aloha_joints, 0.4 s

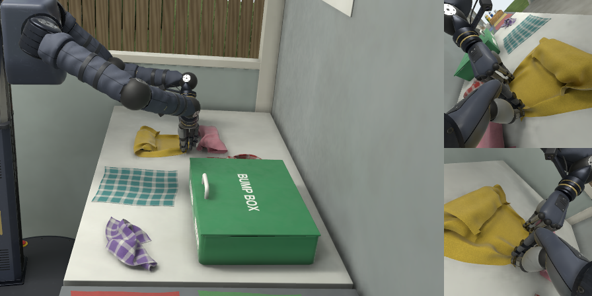R joints 66 31 -93 75 102 -41 -50, 549 -77 19, 1 -1 -100, 16 99 -1, 0, tips 15 38 125, 21 51 126, 4 51 125, -13 47 121, -27 49 109. L joints 45 8 -38 57 66 -80 -76, 569 33 19, 2 0 -100, 15 99 0, 0, tips 14 -37 126, 21 -49 125, 3 -48 126, -13 -47 121, -28 -49 109. Torso joints 748. Base. Camera 187 -1924 832, 25 89 -39, 97 -23 8
[0.779, 0.142, -0.668, 0.987, 1.158, -1.397, -1.331, 0.00, 0.014, -0.037, 0.126, 0.021, -0.049, 0.125, 0.003, -0.048, 0.126, -0.013, -0.047, 0.121, -0.028, -0.049, 0.109, 1.150, 0.549, -1.631, 1.317, 1.778, -0.722, -0.881, 0.00, 0.015, 0.038, 0.125, 0.021, 0.051, 0.126, 0.004, 0.051, 0.125, -0.013, 0.047, 0.121, -0.027, 0.049, 0.109, 0.748, 0.000, 0.000, 0.000]

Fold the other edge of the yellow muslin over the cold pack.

[0.703, 0.234, -0.652, 1.293, 1.128, -1.397, -1.225, 0.00, 0.018, -0.065, 0.115, 0.019, -0.037, 0.120, 0.004, -0.042, 0.122, -0.013, -0.047, 0.121, -0.028, -0.049, 0.109, 1.232, 0.645, -1.685, 1.559, 1.558, -0.631, -0.647, 0.00, 0.017, 0.064, 0.115, 0.020, 0.038, 0.121, 0.004, 0.046, 0.123, -0.013, 0.047, 0.121, -0.027, 0.049, 0.109, 0.748, 0.000, 0.000, 0.000]
